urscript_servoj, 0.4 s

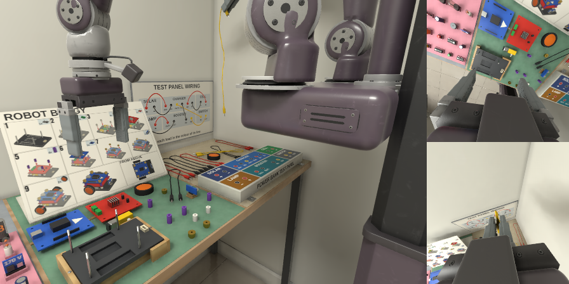R joints 5 -1 8 90 0 29 0, 564 -234 632, 80 -8 -59, -9 -100 0, 11. L joints 41 17 29 111 0 24 -23, 309 401 233, 1 0 -100, 30 -95 0, 94. Torso joints 827. Base. Camera -158 550 358, 68 -68 -27, -70 -71 1
servoj([0.0904, -0.0140, 0.1393, 1.5634, -0.0058, 0.5138, 0.0076]) # right
rq_move(224) # right
servoj([0.7075, 0.2893, 0.4986, 1.9331, 0.0061, 0.4139, -0.4078]) # left
rq_move(0) # left
set_torso([0.827])
set_base([0.000, 0.000, 0.0000])

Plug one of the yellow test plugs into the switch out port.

rq_move(228) # right
set_base([0.000, 0.000, 0.0001])
